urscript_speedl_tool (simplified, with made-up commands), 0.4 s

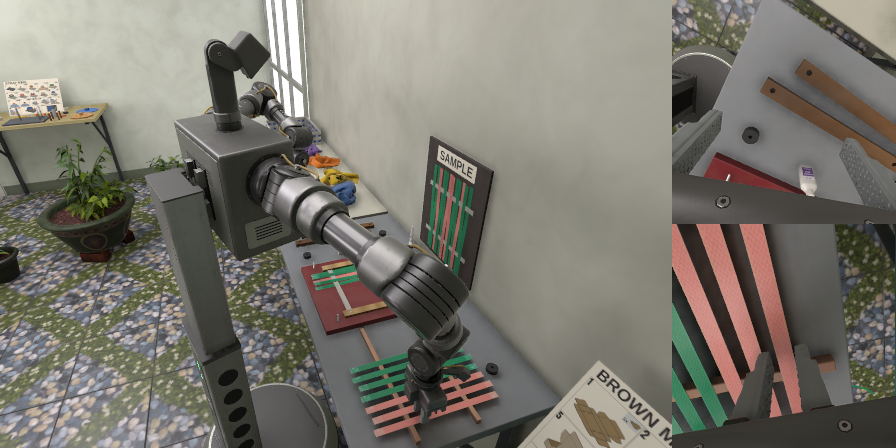R 182 865 568, 0 100 0, 30 0 -95, 21. L -162 731 1382, 0 100 0, 82 0 57, 110. Base. Camera 908, -1 51 86, 100 3 0

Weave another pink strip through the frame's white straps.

right: speedl(in_tool([0.000, 0.002, 0.006, 0.00, 0.00, 0.00]), a=5)
right: rq_move(205)
left: speedl(in_tool([0.000, 0.000, 0.000, 0.00, 0.00, 0.00]), a=5)
left: rq_move(0)
set_base([0.000, 0.000, 0.000])
